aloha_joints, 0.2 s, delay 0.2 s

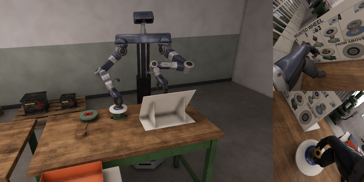R joints 70 47 -87 93 65 -62 -32, 480 -214 127, 0 0 -100, 68 74 0, 31, tips 14 23 124, 24 69 125, 6 69 125, -10 43 56, -22 42 51. L joints 36 64 -99 118 30 -113 115, 403 151 202, 0 0 -100, -76 -65 0, 66, tips 15 -6 124, 24 -87 125, 6 -87 125, -9 -40 66, -21 -39 59. Torso joints 745. Base. Camera 1797 12 782, -92 -5 -38, -4 100 -3
[0.636, 1.116, -1.735, 2.066, 0.516, -1.977, 2.007, 0.68, 0.015, -0.006, 0.124, 0.024, -0.087, 0.125, 0.006, -0.087, 0.125, -0.009, -0.040, 0.066, -0.021, -0.039, 0.059, 1.220, 0.820, -1.514, 1.617, 1.139, -1.078, -0.553, 0.32, 0.014, 0.023, 0.124, 0.024, 0.069, 0.125, 0.006, 0.069, 0.125, -0.010, 0.043, 0.056, -0.022, 0.042, 0.051, 0.745, 0.000, 0.000, 0.000]

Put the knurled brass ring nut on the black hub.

[0.635, 1.117, -1.733, 2.063, 0.517, -1.976, 2.006, 0.69, 0.015, -0.006, 0.124, 0.024, -0.088, 0.125, 0.006, -0.087, 0.125, -0.009, -0.040, 0.066, -0.021, -0.039, 0.059, 1.242, 0.520, -1.527, 1.826, 0.274, -1.226, 0.424, 0.16, 0.016, 0.044, 0.118, 0.023, 0.059, 0.123, 0.006, 0.059, 0.122, -0.010, 0.043, 0.055, -0.021, 0.042, 0.052, 0.744, 0.000, 0.000, 0.000]
